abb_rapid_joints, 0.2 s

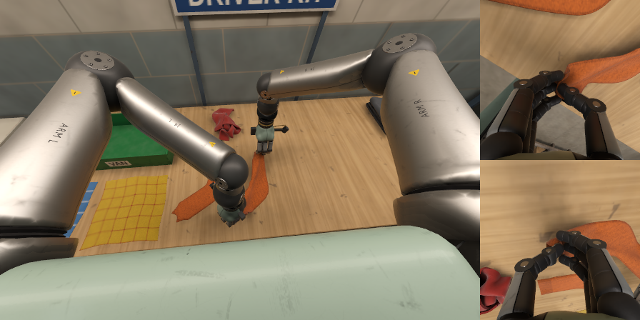R joints 100 19 -125 83 -63 19 -28, 556 -147 83, -12 0 -99, -99 -2 12, 0, tips 0 -3 142, 23 3 144, 0 13 147, -23 3 144. L joints 97 1 -115 130 -66 -13 -19, 280 1 83, 3 -2 -100, 60 -80 4, 0, tips 0 5 143, 23 -4 144, 0 -12 147, -23 -3 144. Torso joints 767. Base. Head -5 57. Camera 125 -7 680, 54 -5 -84, -9 -100 0
T_ROB_R: MoveAbsJ [100.0,19.0,-124.8,82.6,-63.2,19.2,-27.7], vmax, fine, tool0;
T_ROB_R: g_MoveTo 0.0;
T_ROB_R: Set_thumb [0.0,-2.7,141.7];
T_ROB_R: Set_index [23.0,3.5,143.9];
T_ROB_R: Set_middle [0.0,13.1,147.5];
T_ROB_R: Set_ring [-23.0,3.4,143.7];
T_ROB_L: MoveAbsJ [97.0,1.5,-115.1,130.0,-66.2,-12.8,-18.5], vmax, fine, tool0;
T_ROB_L: g_MoveTo 0.0;
T_ROB_L: Set_thumb [0.0,4.9,142.6];
T_ROB_L: Set_index [23.0,-3.7,144.3];
T_ROB_L: Set_middle [0.0,-11.7,147.2];
T_ROB_L: Set_ring [-23.0,-2.6,144.1];
Set_torso [766.7];
Set_base [0.0,0.0,0.0];
Set_head [-5.0,56.9];

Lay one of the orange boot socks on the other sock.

T_ROB_R: MoveAbsJ [99.2,18.8,-124.9,82.0,-62.8,18.9,-27.9], vmax, fine, tool0;
T_ROB_R: Set_thumb [0.0,2.1,139.1];
T_ROB_R: Set_index [23.0,3.6,143.5];
T_ROB_R: Set_middle [0.0,3.3,143.7];
T_ROB_R: Set_ring [-23.0,3.8,144.1];
T_ROB_L: MoveAbsJ [96.1,1.2,-116.0,129.2,-65.7,-13.5,-19.2], vmax, fine, tool0;
T_ROB_L: Set_thumb [0.0,-2.5,139.5];
T_ROB_L: Set_index [23.0,-3.4,144.3];
T_ROB_L: Set_middle [0.0,-2.4,143.9];
T_ROB_L: Set_ring [-23.0,-2.0,144.1];
Set_torso [778.3];
Set_base [0.0,-0.2,0.0];
Set_head [-4.9,56.9];
